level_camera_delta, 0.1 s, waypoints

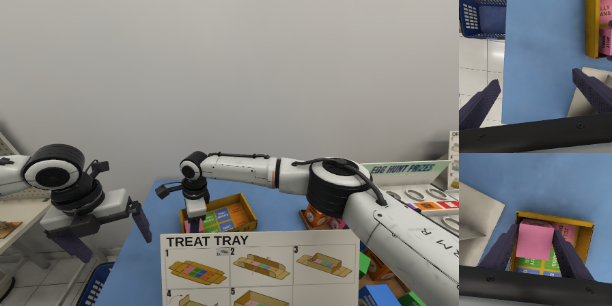R -129 495 299, -16 99 -6, -35 0 94, 61. L -286 415 203, 0 100 0, 94 0 34, 128. Base. Camera 1378, 0 54 84, 100 0 0

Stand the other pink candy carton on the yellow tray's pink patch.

R503478500500501499500 L500500500500499499500 B500500500
